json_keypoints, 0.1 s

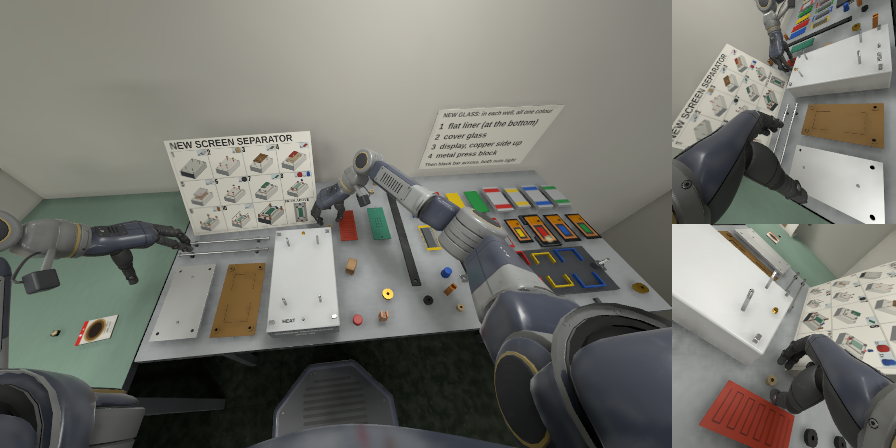R 583 -33 45, 0 0 -100, 1 100 0, 39, tips 15 20 124, 24 74 126, 6 74 125, -10 40 66, -21 39 60. L 392 361 172, 0 0 -100, -64 77 0, 96, tips 15 12 123, 21 -106 124, 4 -106 125, -13 -107 122, -28 -104 102. Base. Head -6 52. Camera 109 -6 623, 62 -6 -79, -10 -99 0
{"right": {"points": [582.6, -32.1, 165.1, 582.6, -62.1, 45.2, 582.9, -3.0, 45.0], "thumb": [14.7, 19.9, 124.2], "index": [23.9, 73.9, 125.6], "middle": [6.0, 74.2, 125.4], "ring": [-9.7, 40.2, 65.8], "little": [-21.3, 39.3, 59.7]}, "left": {"points": [392.5, 360.7, 291.6, 355.1, 405.3, 171.8, 429.5, 316.3, 171.5], "thumb": [15.1, 12.0, 123.1], "index": [21.1, -105.7, 124.2], "middle": [4.0, -106.2, 125.3], "ring": [-12.5, -106.9, 121.5], "little": [-28.1, -104.4, 102.2]}, "base": [0.0, 0.0, 0.000], "head": [-0.101, 0.900]}

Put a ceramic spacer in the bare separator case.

{"right": {"points": [582.5, -33.1, 165.4, 582.5, -63.0, 45.5, 582.8, -4.0, 45.3], "thumb": [15.1, 19.3, 124.6], "index": [23.3, 74.0, 125.8], "middle": [6.0, 73.6, 126.0], "ring": [-9.7, 40.2, 65.3], "little": [-21.1, 39.3, 59.7]}, "left": {"points": [391.4, 359.8, 292.7, 354.1, 404.5, 172.9, 428.4, 315.5, 172.6]}, "base": [-0.2, 0.0, 0.000]}
